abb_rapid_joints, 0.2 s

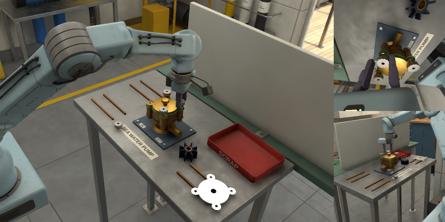R joints 46 44 46 79 -57 85 -139, 606 -200 118, 0 0 -100, -89 -46 0, 34. Torso joints 478. Base. Camera 31 -811 717, 52 61 -60, 78 -63 4
MoveAbsJ [45.8,43.6,46.5,78.7,-56.6,84.5,-138.7], vmax, fine, tool0;
g_MoveTo 34.1;
Set_torso [477.6];
Set_base [0.0,0.0,0.0];

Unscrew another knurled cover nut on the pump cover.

MoveAbsJ [44.0,41.5,42.5,80.4,-52.4,81.7,-115.8], vmax, fine, tool0;
g_MoveTo 33.6;
Set_base [0.1,0.0,0.0];
